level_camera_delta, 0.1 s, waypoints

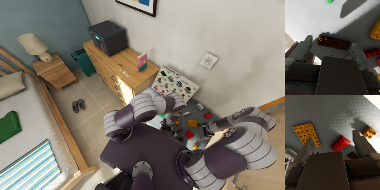R 500 858 167, -2 100 0, -9 0 -100, 94. L 219 890 230, 0 100 1, 100 0 -8, 94. Base. Camera 937, 0 85 53, 100 0 0

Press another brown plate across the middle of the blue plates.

R520500497500505499500 L508505478499507499500 B499500500
